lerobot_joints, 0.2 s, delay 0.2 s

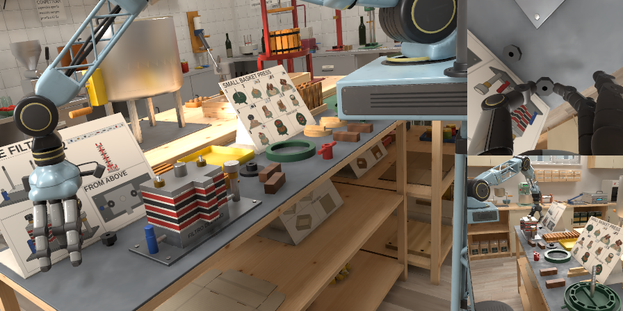R joints -34 63 14 71 -18 48 -76, 674 556 74, 1 0 -100, -63 78 -1, 29, tips 0 -28 175, 30 98 175, 0 24 177, -30 96 176. Torso joints 659. Base. Camera -110 1036 472, 54 -79 -30, -84 -52 -13
{"j1.pos": -34.2, "j2.pos": 63.0, "j3.pos": 14.5, "j4.pos": 71.0, "j5.pos": -18.0, "j6.pos": 47.9, "j7.pos": -75.8, "grip.pos": 19, "thumb_x.pos": 0.0, "thumb_y.pos": -27.7, "thumb_z.pos": 175.0, "index_x.pos": 30.3, "index_y.pos": 98.1, "index_z.pos": 175.3, "middle_x.pos": 0.0, "middle_y.pos": 24.1, "middle_z.pos": 176.9, "ring_x.pos": -30.3, "ring_y.pos": 95.7, "ring_z.pos": 176.0, "t1.pos": 659.4, "forward.pos": 0.0, "left.pos": 0.0, "turn_left.pos": 0.0}

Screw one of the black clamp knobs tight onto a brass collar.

{"j1.pos": -29.5, "j2.pos": 52.8, "j3.pos": 18.4, "j4.pos": 78.3, "j5.pos": -18.8, "j6.pos": 52.1, "j7.pos": -85.7, "grip.pos": 9, "thumb_x.pos": 0.0, "thumb_y.pos": -7.7, "thumb_z.pos": 167.3, "index_x.pos": 30.3, "index_y.pos": 98.2, "index_z.pos": 175.2, "middle_x.pos": 0.0, "middle_y.pos": -6.6, "middle_z.pos": 163.8, "ring_x.pos": -30.3, "ring_y.pos": 94.6, "ring_z.pos": 176.6, "t1.pos": 659.3, "forward.pos": 0.1, "left.pos": 0.0, "turn_left.pos": 0.0}
